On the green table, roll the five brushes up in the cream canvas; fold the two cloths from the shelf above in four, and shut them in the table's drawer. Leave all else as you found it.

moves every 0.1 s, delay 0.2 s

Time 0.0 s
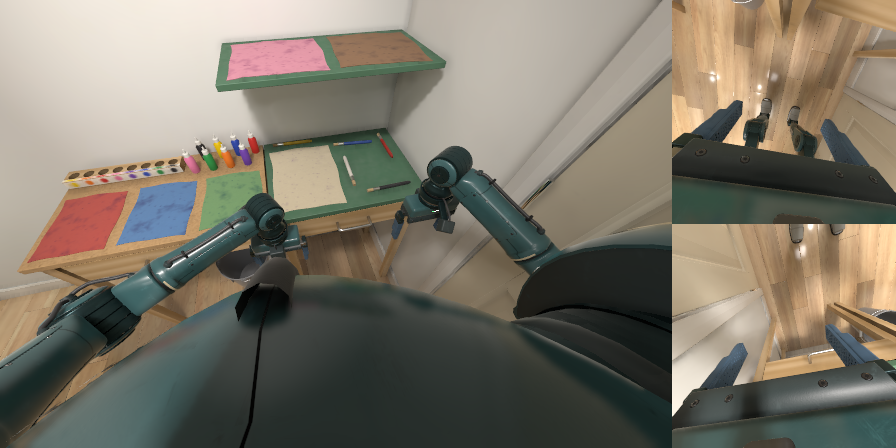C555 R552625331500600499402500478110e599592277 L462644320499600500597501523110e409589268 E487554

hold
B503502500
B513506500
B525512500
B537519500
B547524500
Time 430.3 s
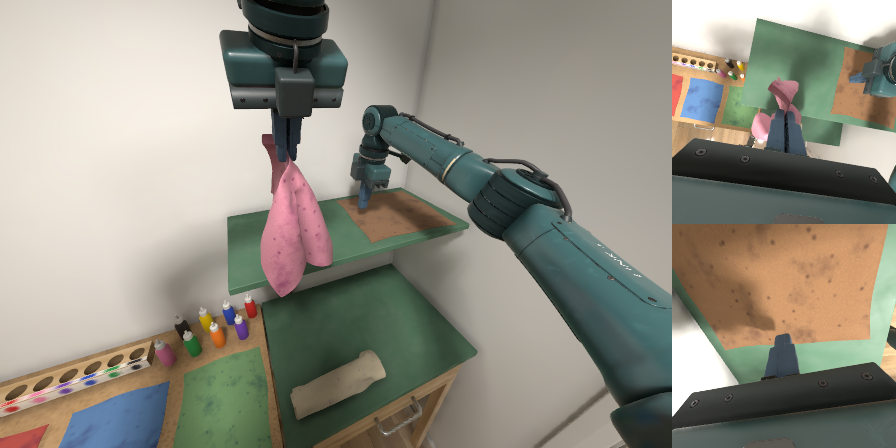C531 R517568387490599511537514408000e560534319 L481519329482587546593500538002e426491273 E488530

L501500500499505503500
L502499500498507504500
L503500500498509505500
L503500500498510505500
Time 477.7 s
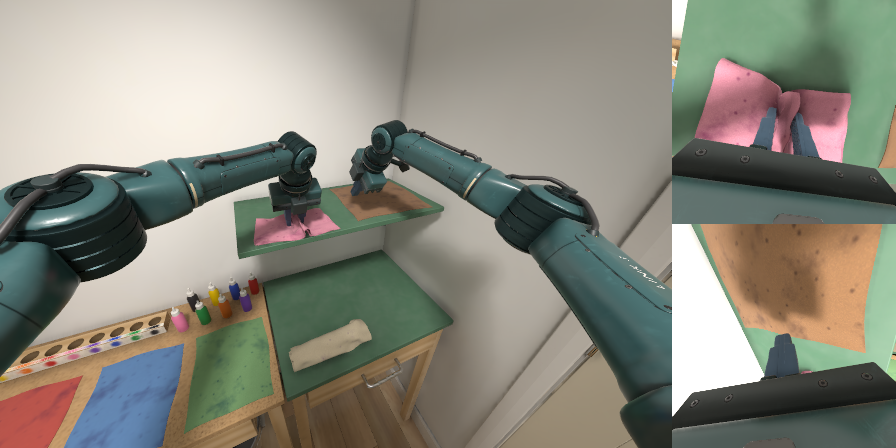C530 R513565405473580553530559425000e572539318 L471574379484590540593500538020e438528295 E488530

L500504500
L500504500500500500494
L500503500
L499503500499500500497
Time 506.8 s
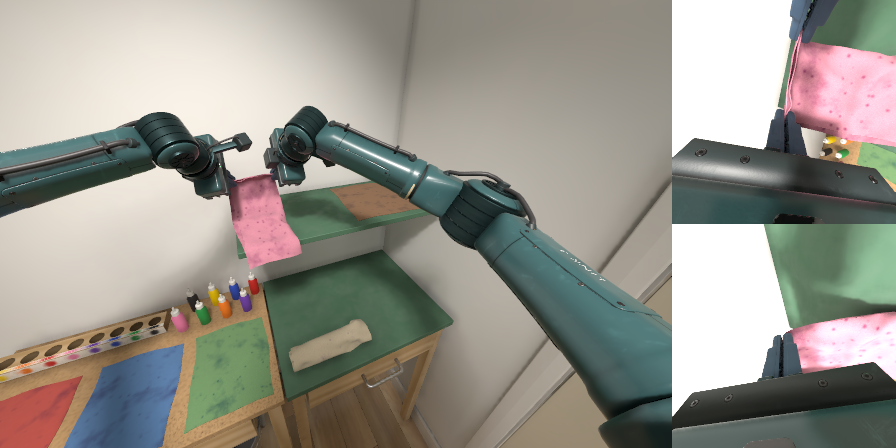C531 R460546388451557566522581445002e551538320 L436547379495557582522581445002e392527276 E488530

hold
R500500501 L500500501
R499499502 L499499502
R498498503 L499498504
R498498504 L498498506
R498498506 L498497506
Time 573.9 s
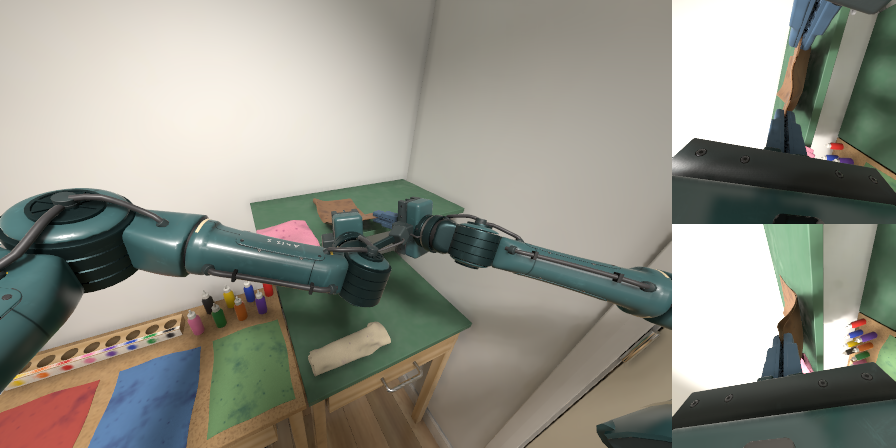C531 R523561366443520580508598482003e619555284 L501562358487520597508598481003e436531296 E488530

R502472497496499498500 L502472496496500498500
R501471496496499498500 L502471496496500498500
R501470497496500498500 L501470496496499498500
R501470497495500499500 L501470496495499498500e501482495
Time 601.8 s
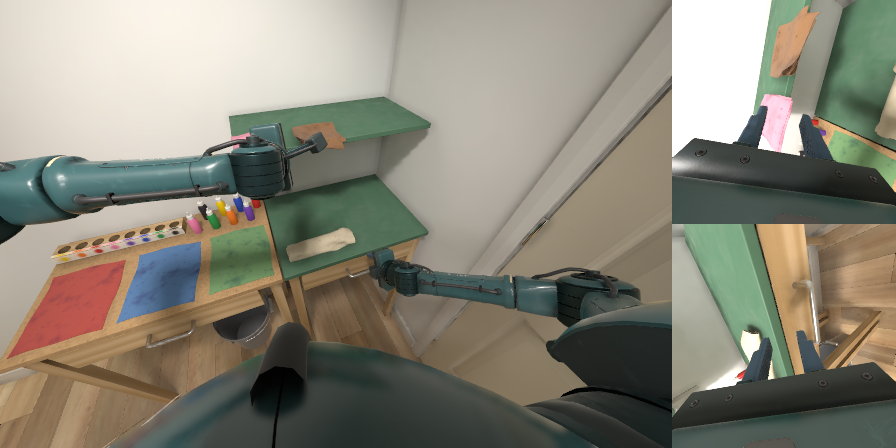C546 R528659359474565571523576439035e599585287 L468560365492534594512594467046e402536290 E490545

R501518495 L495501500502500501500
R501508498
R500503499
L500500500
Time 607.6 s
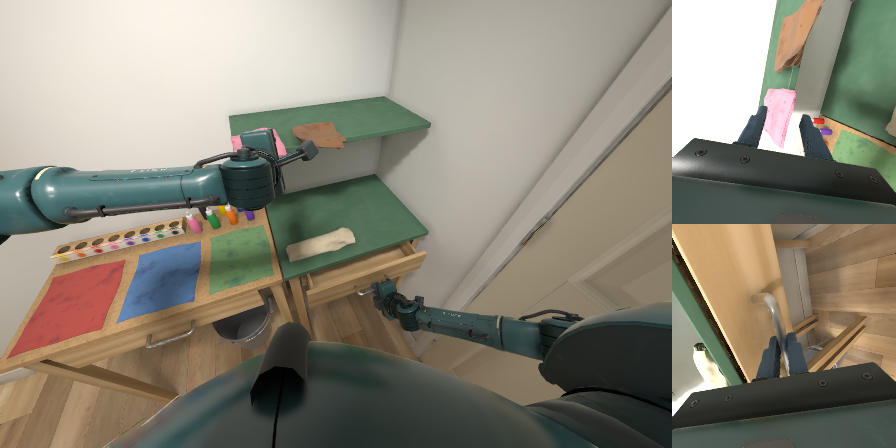C546 R533681347473564572523576440012e596597274 L465561365491530595511595471046e399538288 E490545

R505500481
R505500481
R504500482
R504500483
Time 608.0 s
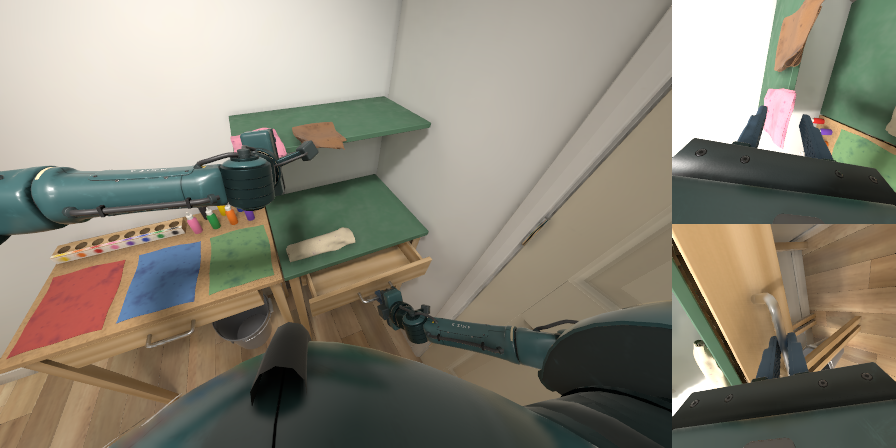C546 R535681340473564572523577440012e598597271 L465561365491530595511595471046e399538288 E490545

R503500484
R503500485
R502500487
R501500489
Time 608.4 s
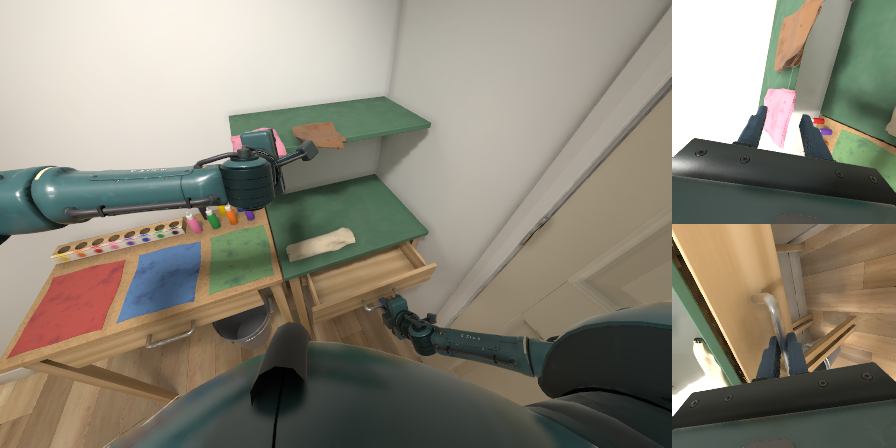C546 R538681333474564572523577440012e602596266 L465561365491530595511595471046e399538288 E490545

R501500490
R500500491
R500500492
R500500492
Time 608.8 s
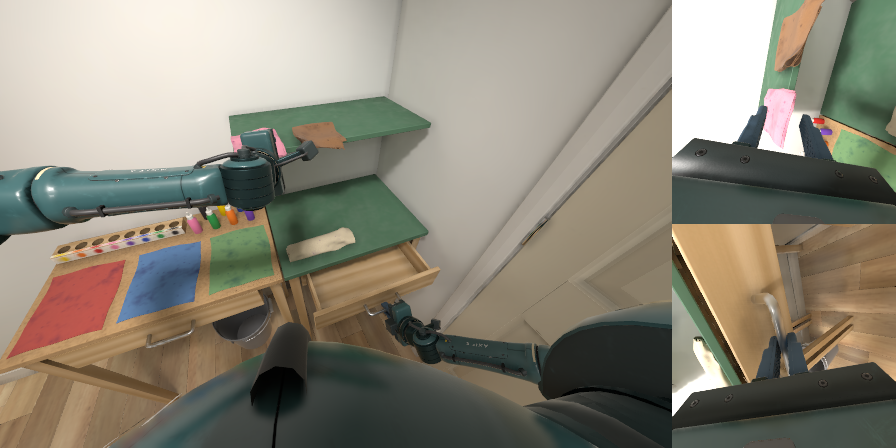C546 R539681330474564572523577440012e603595264 L465561365491530595511595471046e399538288 E490545

hold
hold
R498500497
hold
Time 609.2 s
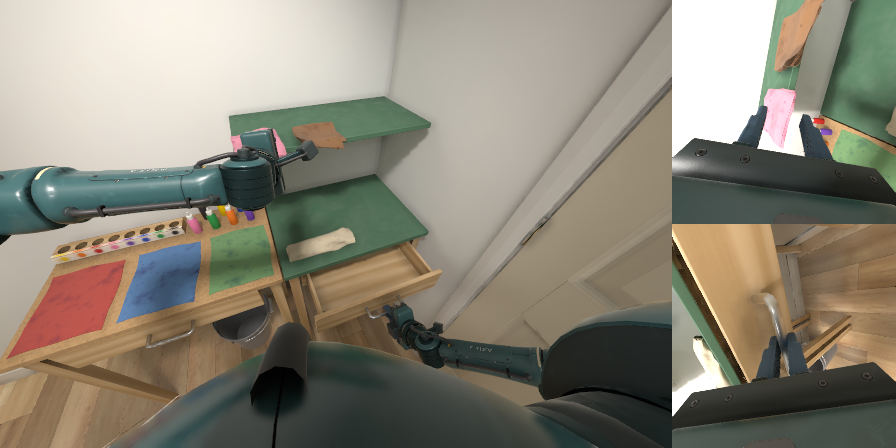C546 R540681328474564572523577440012e604595263 L465561365491530595511595471046e399538288 E490545

hold
R498500496
R499500494
R500500492
R500500491
R500500491
R500500492
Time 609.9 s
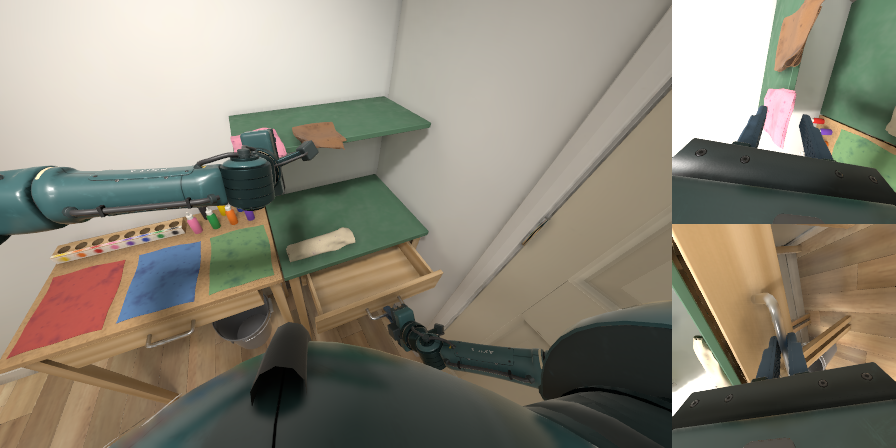C546 R541681327474564572523577440012e605595263 L465561365491530595511595471046e399538288 E490545

R500500492
R500500492
R501500492
R501500492
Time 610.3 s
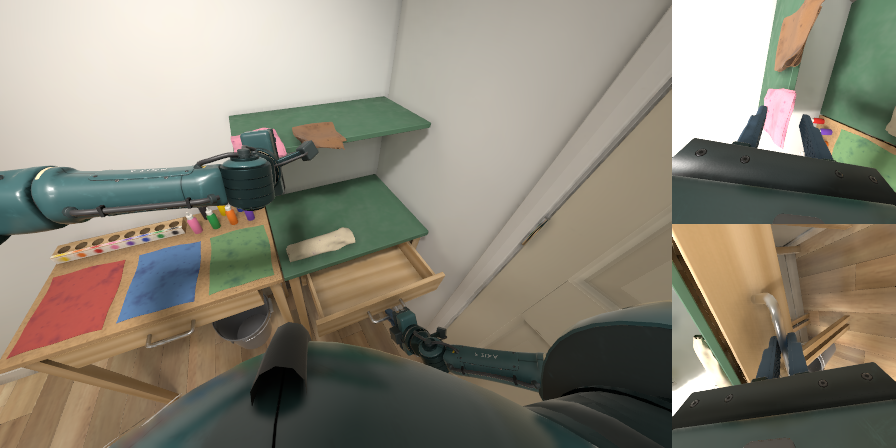C546 R542681325474564572523577440012e606594261 L465561365491530595511595471046e399538288 E490545

R501500492
R500500492
R501500492
R501500492
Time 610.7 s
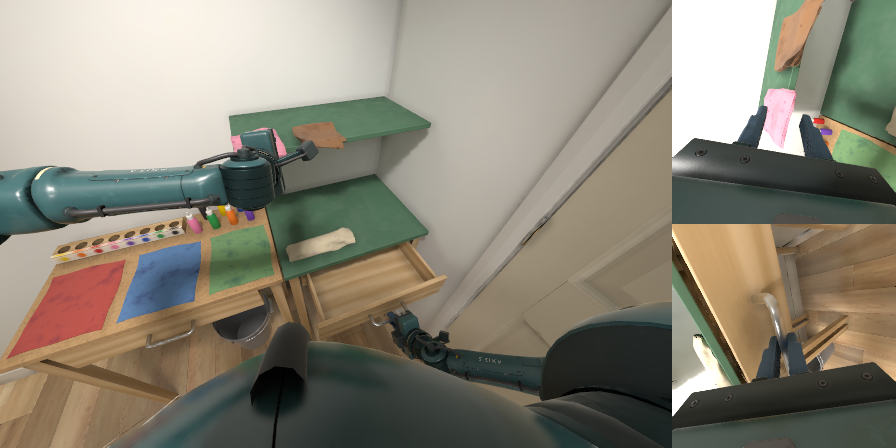C546 R542681322474564572523577440012e607594260 L465561365491530595511595471046e399538288 E490545

R501500492
R501500492
R501500492
R501500492
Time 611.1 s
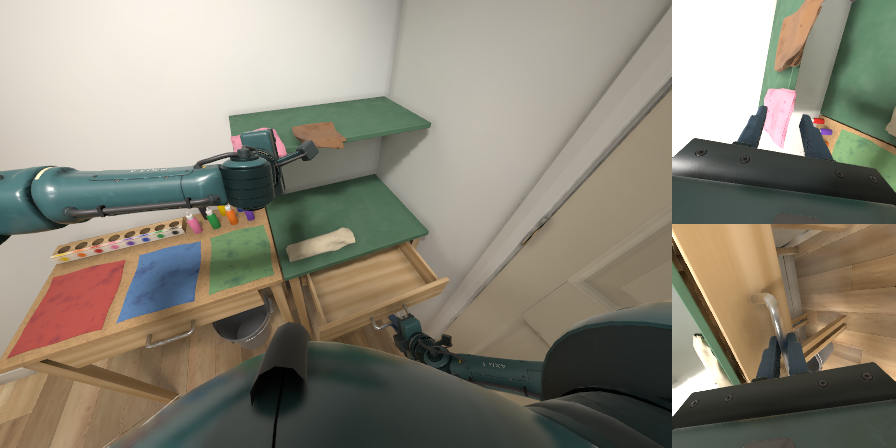C546 R543681320474564572523577440012e608593259 L465561365491530595511595471046e399538288 E490545

R501500492
R501500492
R501500492
R501500492
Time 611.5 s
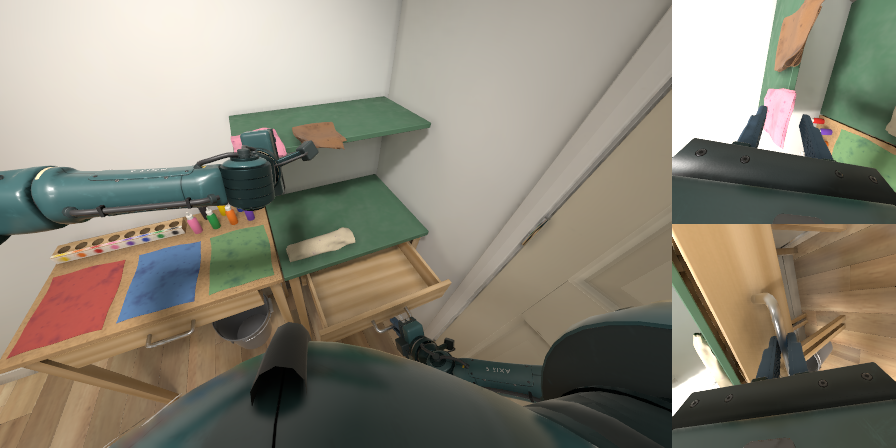C546 R544681318474564572523577440012e608593257 L465561365491530595511595471046e399538288 E490545

R501500492
R501500492
R501500492
R501500492
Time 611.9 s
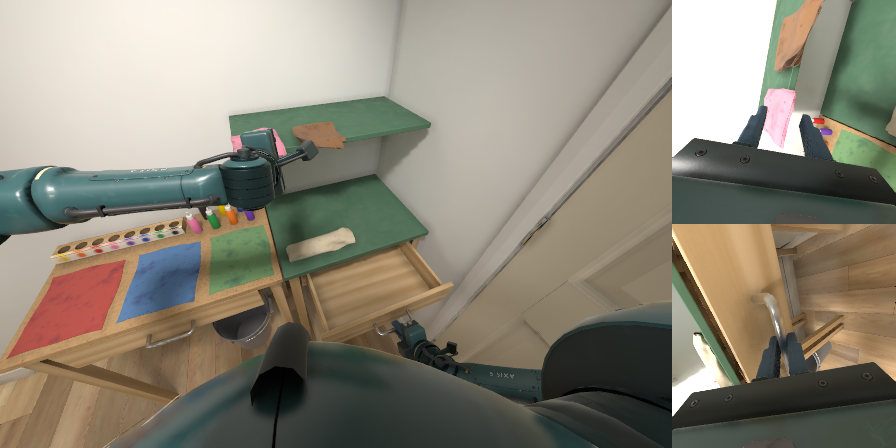C546 R545681315474564572523577440012e609592256 L465561365491530595511595471046e399538288 E490545

R501500492
R501500492
R501500492
R501500492
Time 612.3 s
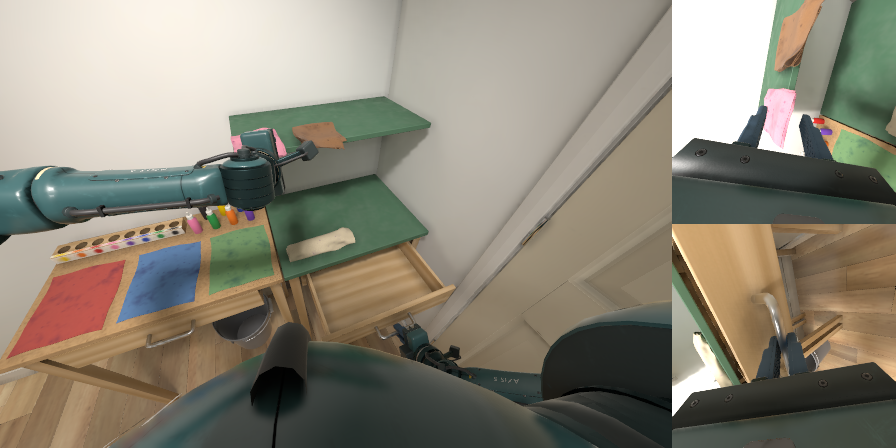C546 R546681313474564572523577440012e610592255 L465561365491530595511595471046e399538288 E490545

R501500492
R501500492
R501500492
R501500492
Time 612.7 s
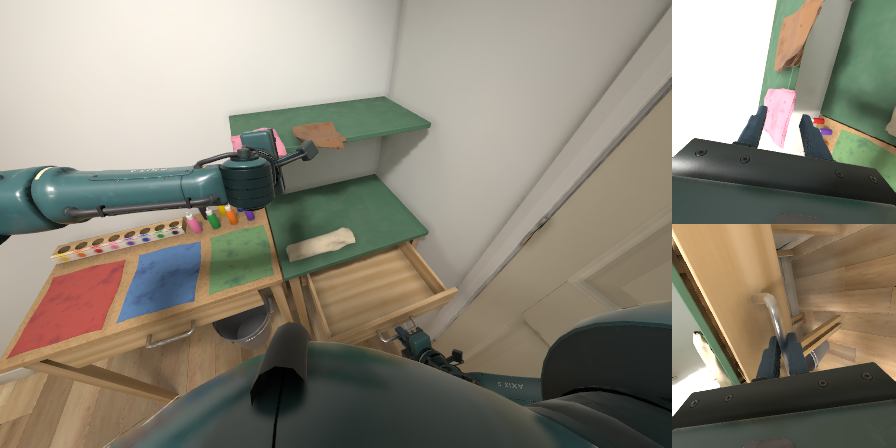C546 R547681310474564572523577440012e611591254 L465561365491530595511595471046e399538288 E490545

R501500492
R501500492
R501500492
R501500491
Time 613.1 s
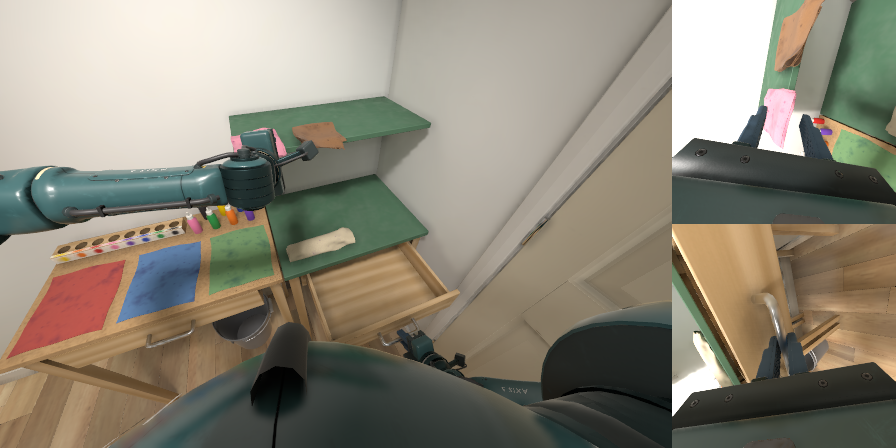C546 R548681308474564572523577440012e611591253 L465561365491530595511595471046e399538288 E490545

R501500491
R501500492
R501500492
R501500492
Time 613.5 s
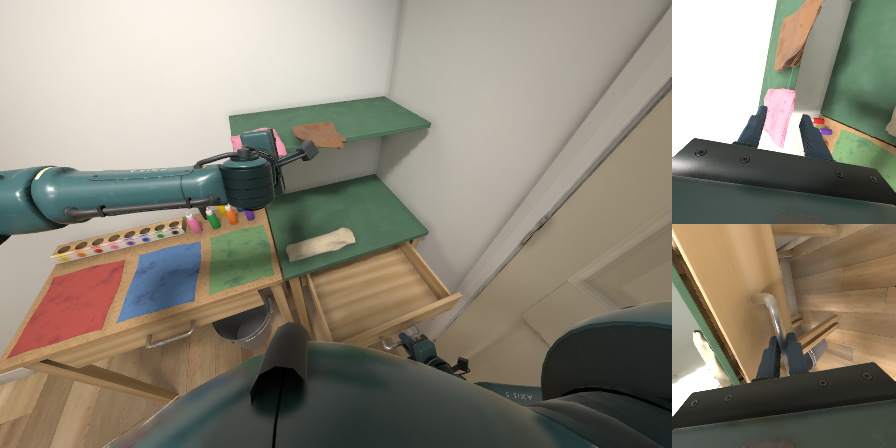C546 R549681306474564572523577440012e612590252 L465561365491530595511595471046e399538288 E490545

R501500492
R501500492
R501500491
R501500491
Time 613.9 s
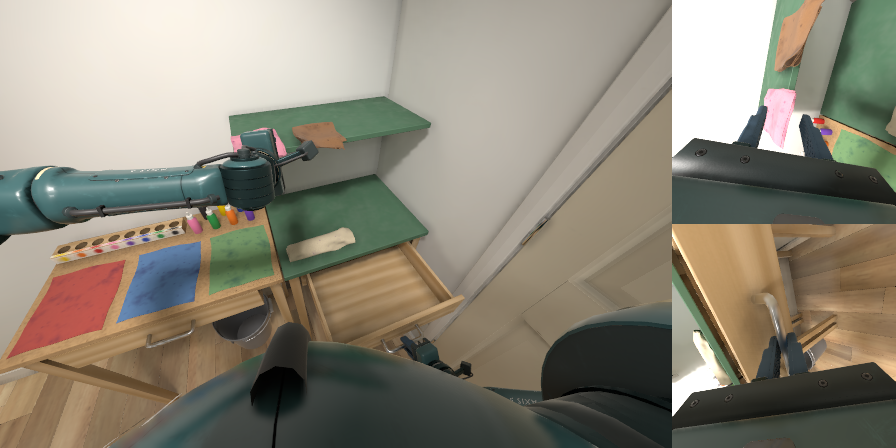C546 R550681304474564572523577440012e613590251 L465561365491530595511595471046e399538288 E490545

R501500491
R501500492
R501500492
R501500492
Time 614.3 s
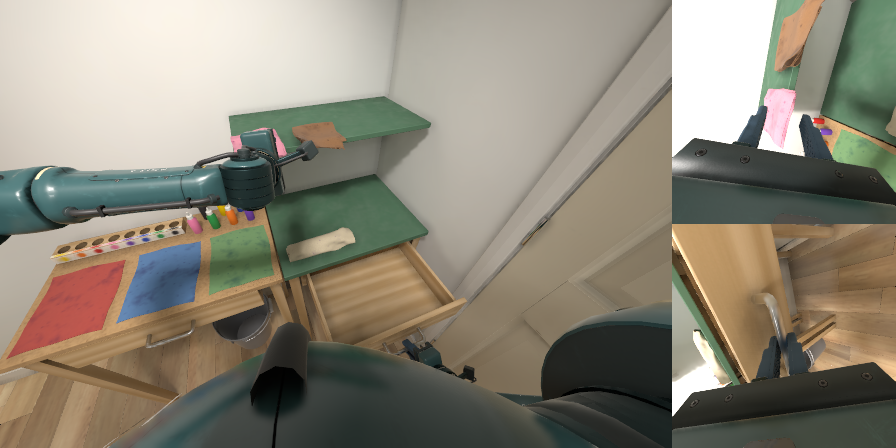C546 R551681301474564572523577440012e613589250 L465561365491530595511595471046e399538288 E490545

R502500490
R503500488
R500500500500500500500
hold
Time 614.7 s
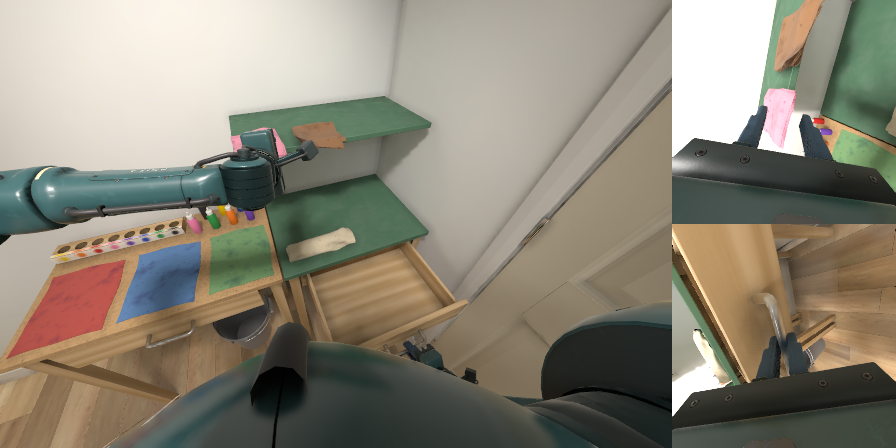C546 R551681300474564572523577440012e614589249 L465561365491530595511595471046e399538288 E490545

hold
hold
hold
R500500499500500500519
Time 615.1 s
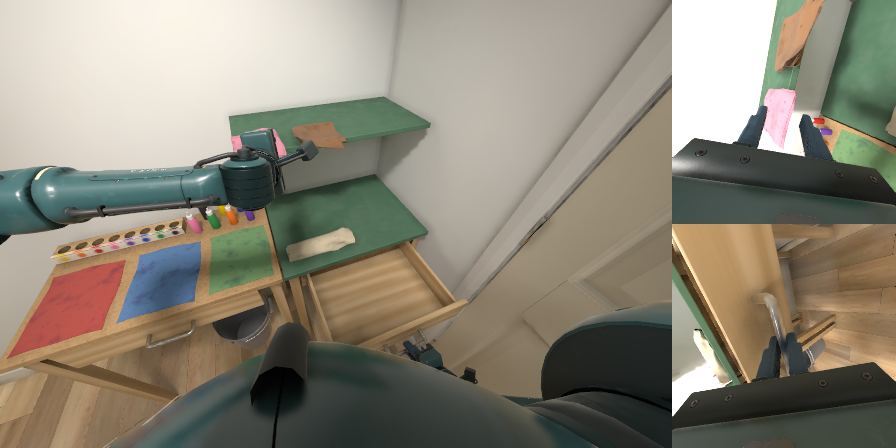C546 R551681301473564572523577440012e613589249 L465561365491530595511595471046e399538288 E490545

hold
hold
hold
hold
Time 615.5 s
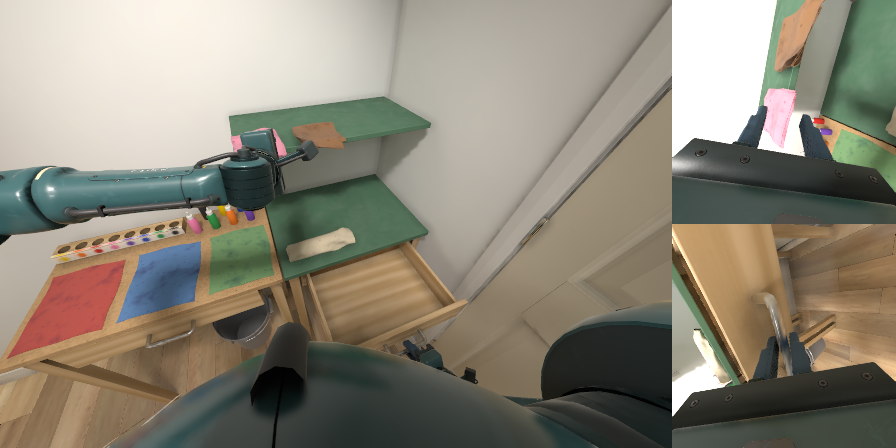C546 R551681301473564572523577440026e613589249 L465561365491530595511595471046e399538288 E490545

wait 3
R501498498
R502496496
R503493493
R503490491
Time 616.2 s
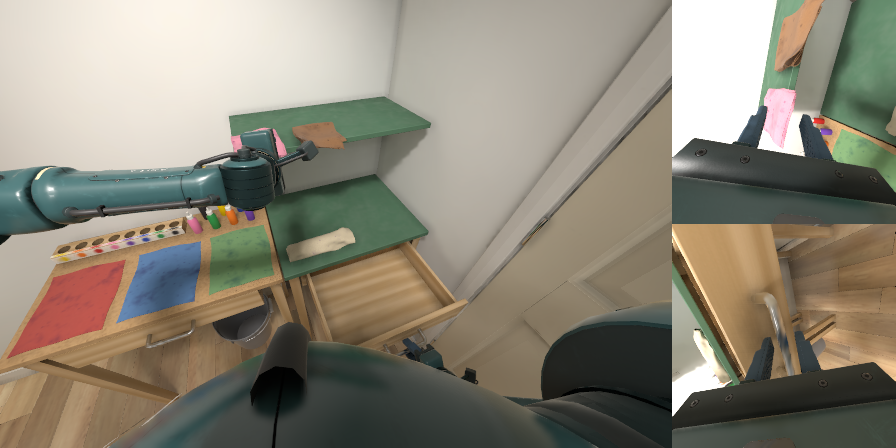C546 R551681300473564572523577440031e614589249 L465561365491530595511595471046e399538288 E490545

R504486489499501500500
R503481490499501500503
R499473494499500500500
R494468500499500500503
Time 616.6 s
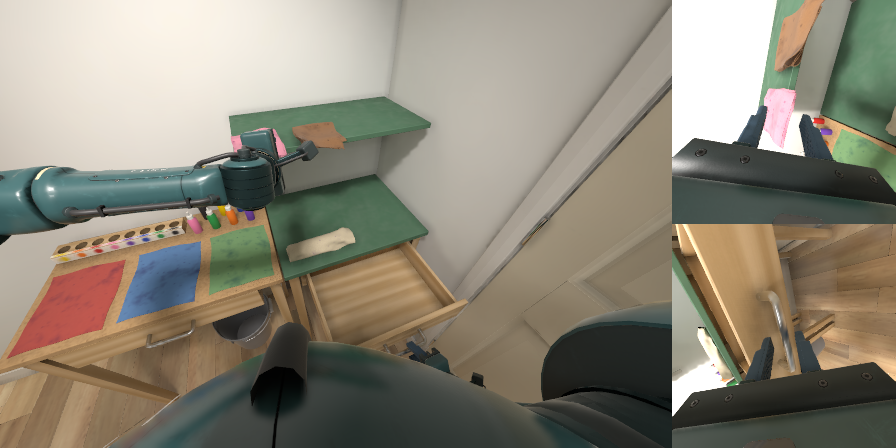C546 R553677297474564572522576440031e617585248 L465561365491530595511595471046e399538288 E490545

R485468508498500500500
R477472517
R472475524
R469478526500499500504
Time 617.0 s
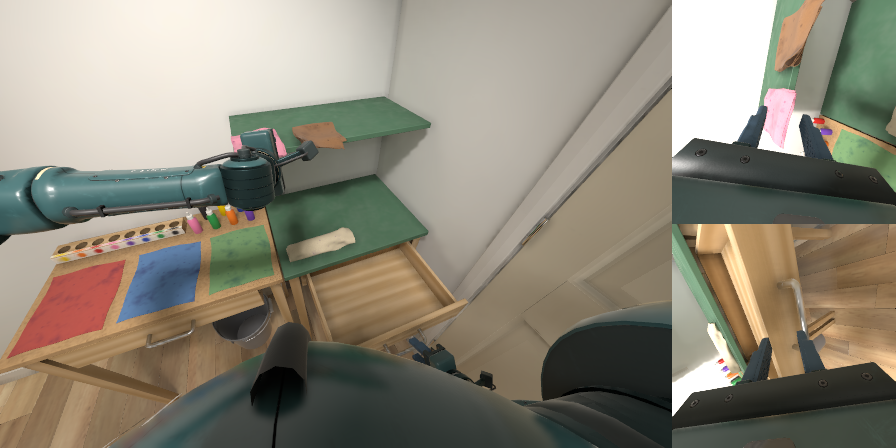C546 R550664296474566570522575438036e621579250 L465561365491530595511595471046e399538288 E490545

R467480527
R467481528501499501500e485516519
R467481529
R467481529501499502504
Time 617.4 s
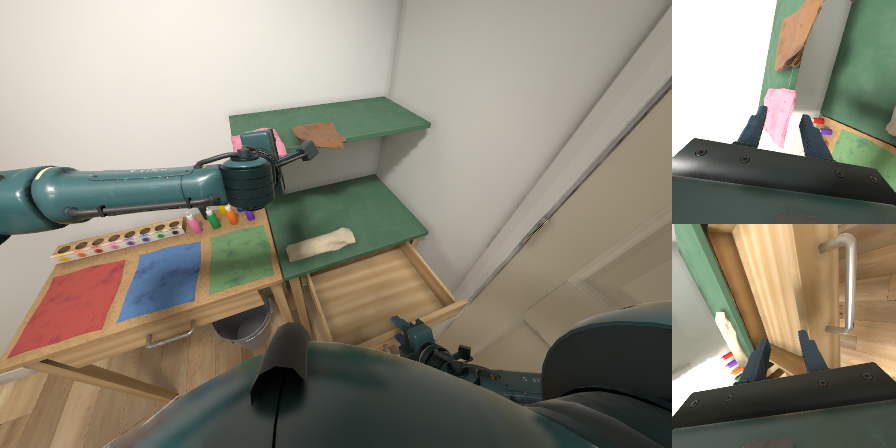C546 R535654308473566570523575438040e615585257 L465561365491530595511595471046e399538288 E490545

R467480528501499502500
R469478528502499502500
R472473526504498502500
R474469524505498503500 L499500500
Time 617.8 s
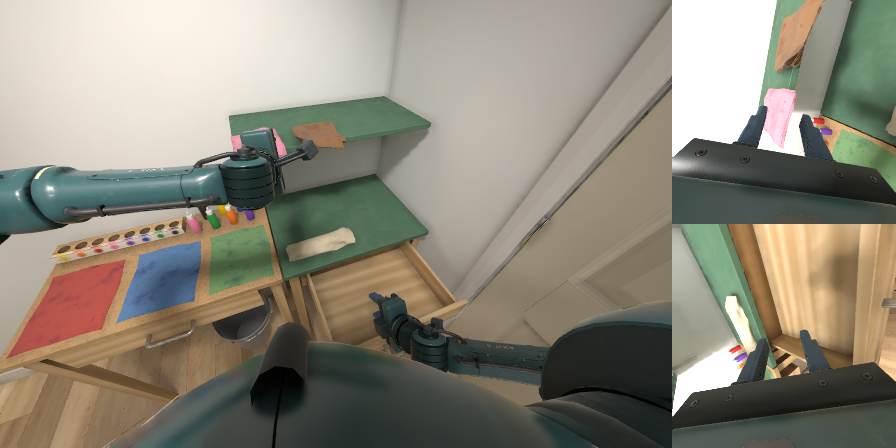C546 R522645321471565571522576439044e607591265 L465561365491530595511595471046e399537288 E490545

R475465522506498504500 L497501499
R476463522507498504503 L494503499501500501500
R477463522507498504500 L491505498502500501500
R476463522507498504500 L488505498502500501503
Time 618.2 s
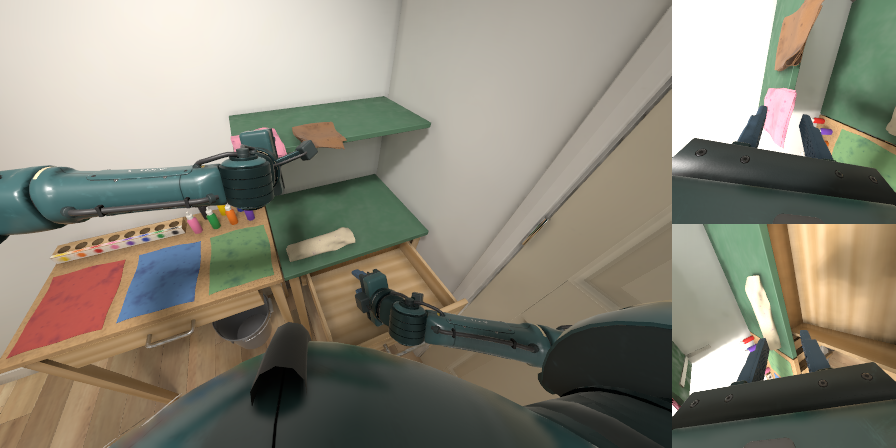C546 R512634330467559574520581445044e603593271 L464561365491530595511595471046e398538288 E490545

R476463522506498504500e484498522 L487505497502500501500
R477463522506498504503 L487506497503500501500
R477463522507498504500 L487506498503500501500
R477463522507498504500 L487506498503500501500
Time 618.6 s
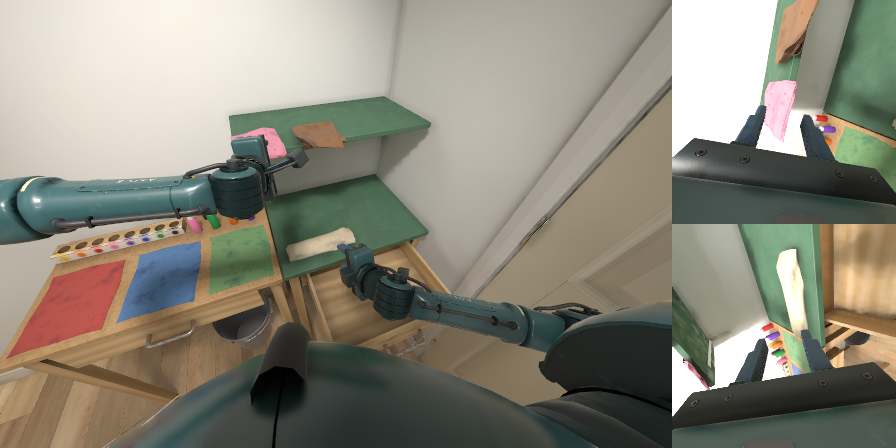C546 R502618339462549578517587453047e596594279 L460563364491527596509596474049e395539286 E490545

R477462522507497504500 L487505497
R477463522507497504500 L487506497502500500500
R476463522507497504500 L487506498503500501500
R476463521507496504500 L487506498503500501500
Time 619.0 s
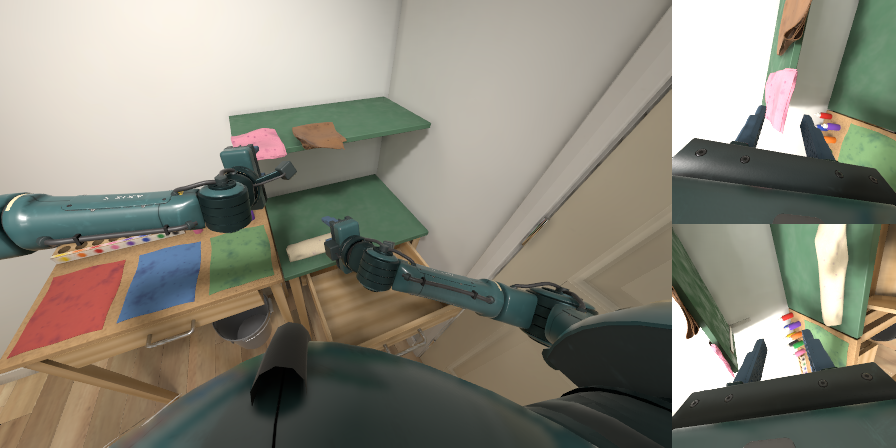C546 R492603348456539581514592463050e589593287 L454566363491523597508597478049e390541282 E490545

R477463522507496504500 L488505499502500501500
R477463522507496504500 L491505501502500501500
R477465522507496504500 L493504504
R478468521507496503500 L494504506501500500500e501500500
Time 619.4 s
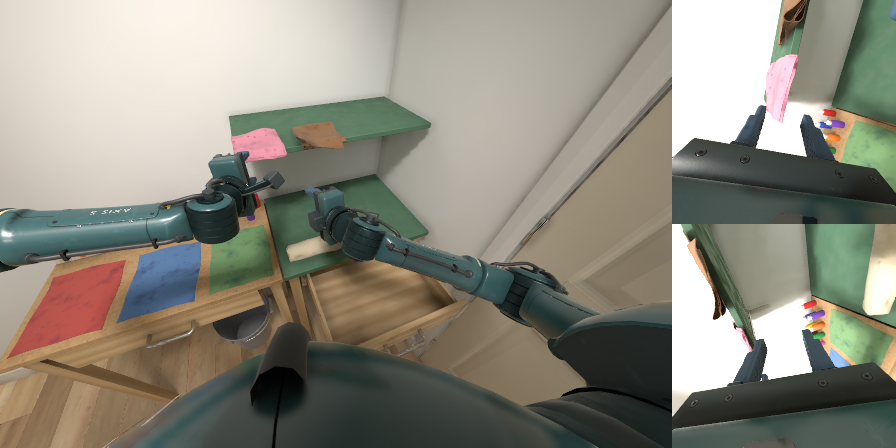C546 R482587358450528582510596473050e580590296 L449568362490519598507598481049e387544278 E490545

R481475520505497502500 L495503507502499500500e501500501
R484483520504499502500 L496503507
R487491519 L497503507501500501500
R489495517501500501500 L497502506
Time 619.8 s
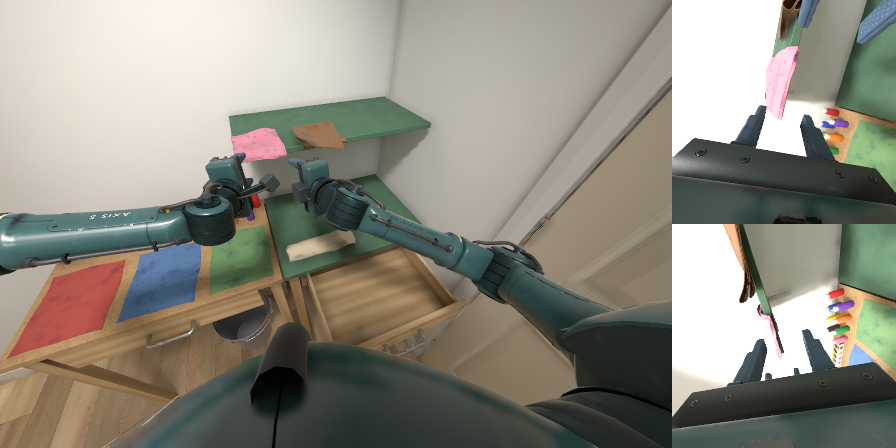C546 R472573368445518581507598483050e571584304 L446570364489517598506599484049e386544278 E490545

R493497513 L497502504501500500500
R495498508 L498502503
R498499504501500500500
hold
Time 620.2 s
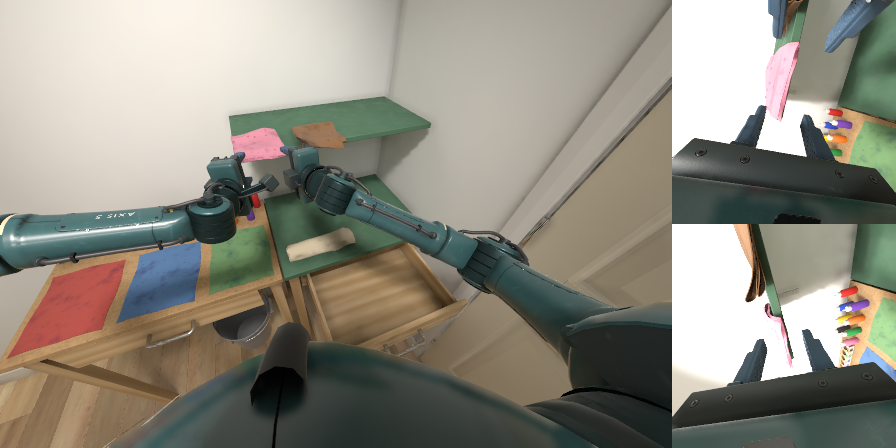C546 R468571374445516582505599484050e567583306 L445571366490516598506599485049e386545278 E490545

hold
hold
hold
hold
hold
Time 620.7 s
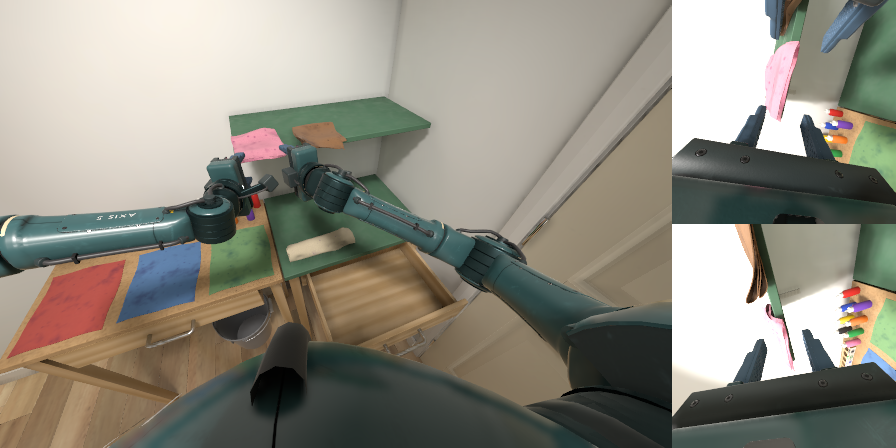C546 R467571375445515582505599485050e566583306 L445571367490515598506599485049e386545278 E490545

R500500499
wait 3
R499500503 L499500502
R498500505 L498500505
R496500508 L497499508
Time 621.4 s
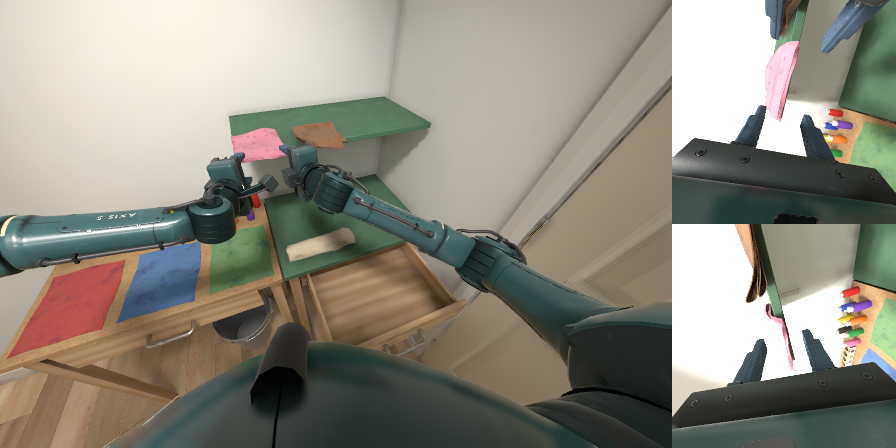C546 R467571375445515582505599485050e566583306 L445571367490515598506599485049e386545278 E490545

R495501510 L496499509
R495501510 L496499510
R496501511 L496500511
R495500511 L496500511
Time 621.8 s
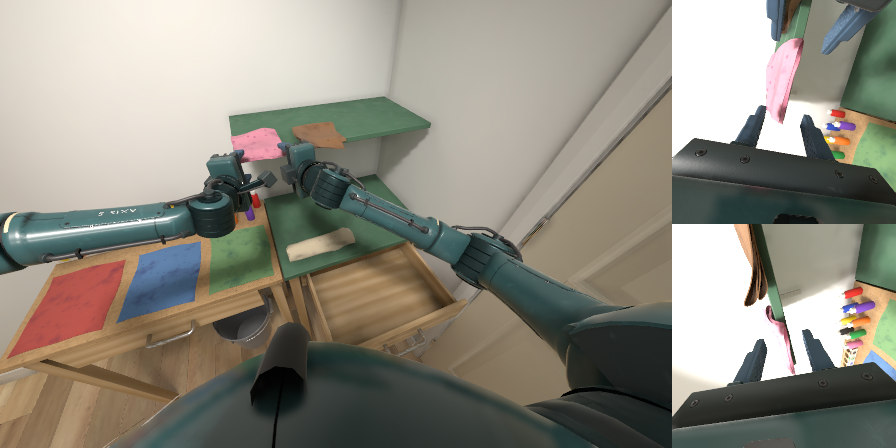C546 R465571379445515582505599485050e564582307 L443571371490515598506599485049e387545278 E490545

R495500511 L496500510
R495500510 L496500510
R496500510500500500495 L496500510500501501496
R496500509 L496500508e502497502
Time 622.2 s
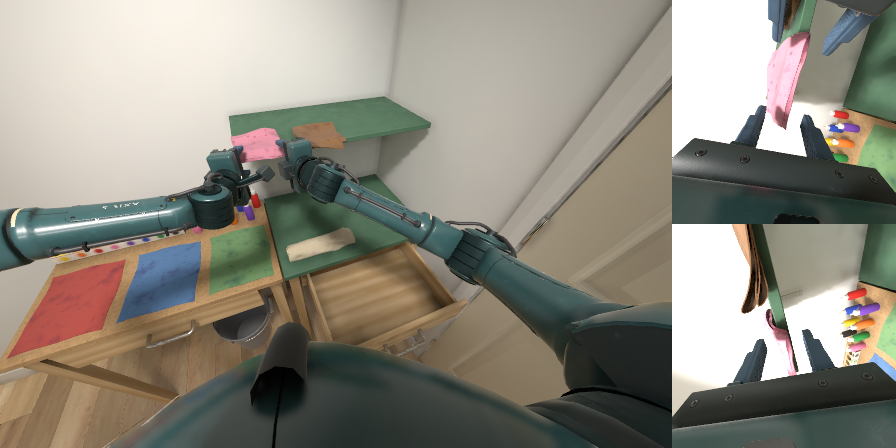C546 R464571383445515582505599485050e561581308 L441571375490515598506599485049e387545279 E490545

R497499506 L497499506e502497502
R499500503 Le502498502
hold
hold
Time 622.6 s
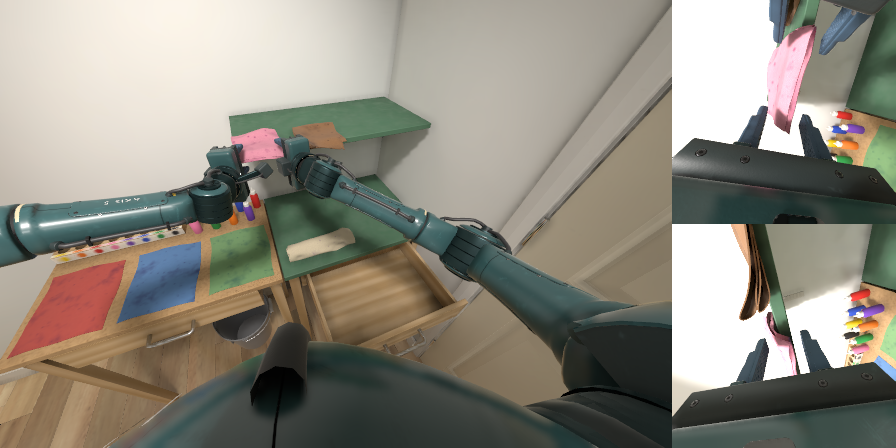C546 R462571386444515582505599485045e559579309 L440571378490515598505599485045e388545279 E490545

R500499500500500500494 L500500500500500500494
L500500500
L500499500
hold
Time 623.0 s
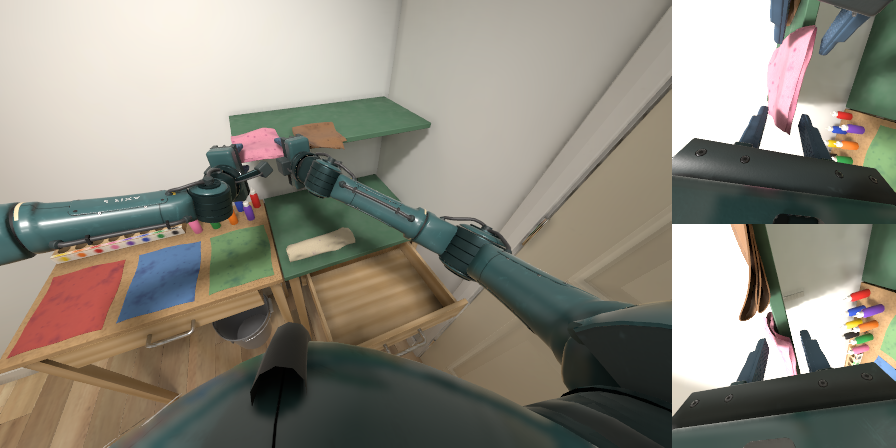C546 R462571387444515582505599485039e559579310 L440570378490515598505599485039e388544279 E490545

R500500500500500500494 L500499500500500500494
R500499500
R500499500500500500494 L500500500500500500494
R500498500 L500499500
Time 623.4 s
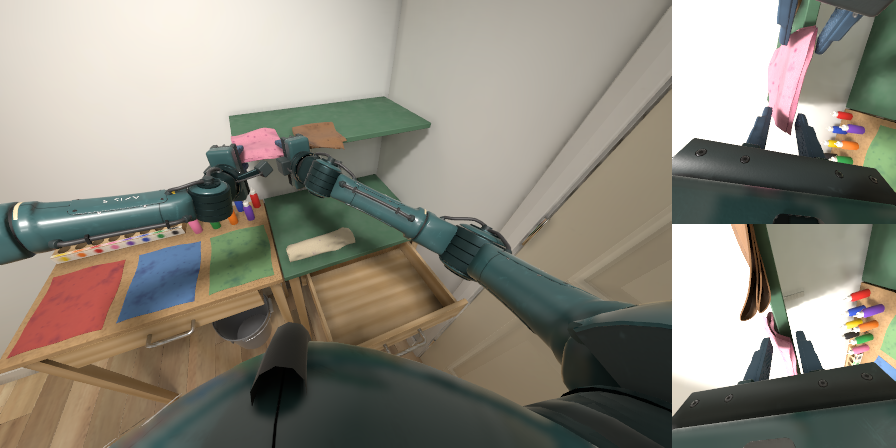C546 R462571387444515582505599485033e559579310 L440570378490515598505599485033e388544279 E490545

R500499500500500500494 L500499500500500500494
R500499500 L500499500
R500499500500500500492 L500499500500500500494
hold
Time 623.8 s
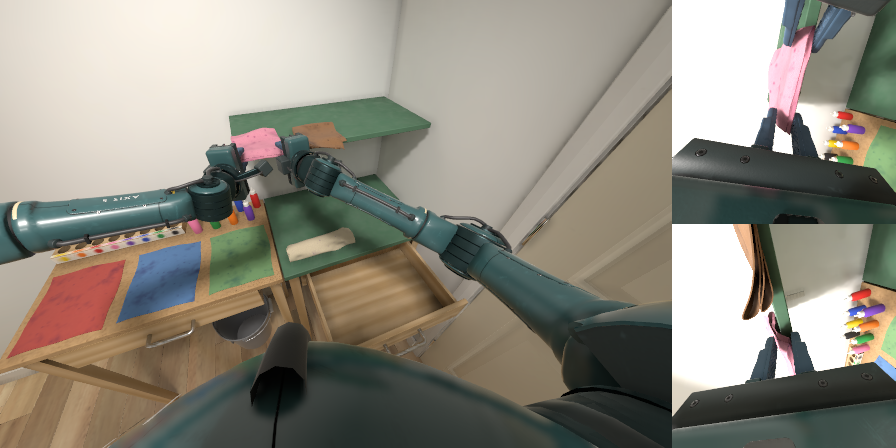C546 R462570387444515582505599485021e559579310 L440570378490515598505599485021e388544279 E490545

R500499500 L500499500
R500499500
R500499500500500500496 L500499500500500500495
hold
R500499500 L500499500500500500497
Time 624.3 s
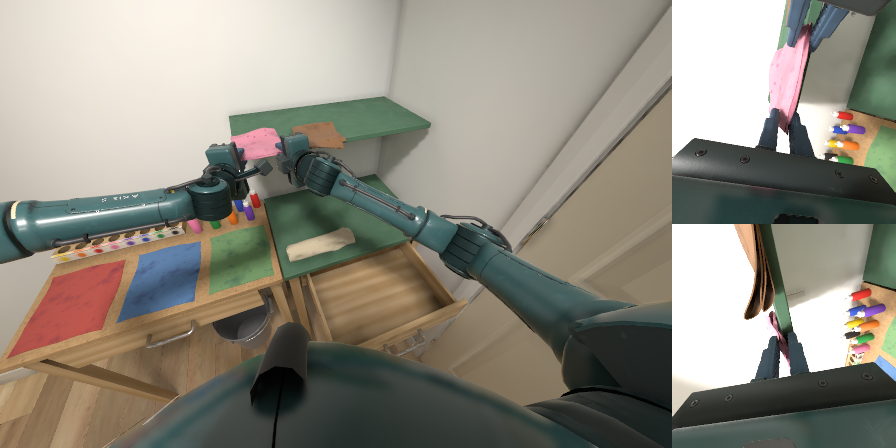C546 R462570387444515582505599485009e559578310 L440569378490515598505599485011e388544279 E490545

R500499500500500500497
L500500500500500500497
R500499500 L500500500
hold
